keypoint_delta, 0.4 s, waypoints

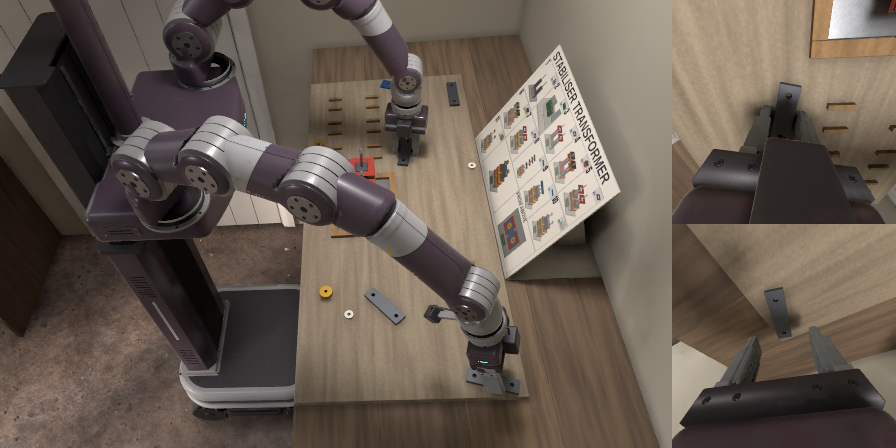R 200 928 406, 28 96 -9, 30 0 95, 68. L 87 978 1000, -1 100 0, -97 0 23, 38. Base. Camera 1007, -7 78 62, 100 9 0

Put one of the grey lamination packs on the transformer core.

L499500501538500489465499507 B500500500
